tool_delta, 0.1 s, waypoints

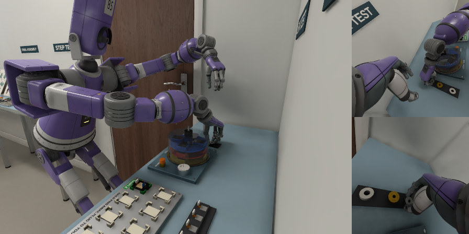R 156 373 768, 0 100 0, 84 0 54, 22, tips 15 28 125, 24 63 126, 6 66 126, -10 40 66. L 170 140 858, 0 100 0, -37 0 93, 48, tips 15 -15 124, 24 -78 125, 6 -78 125, -10 -40 66. Base. Camera 1193, -1 31 95, 100 2 0

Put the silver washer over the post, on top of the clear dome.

R500499501500500500485t500504500i499496500m500501500r500500499 L500499500500499500501t499500500i500500500m500500500r500500499 B500500500
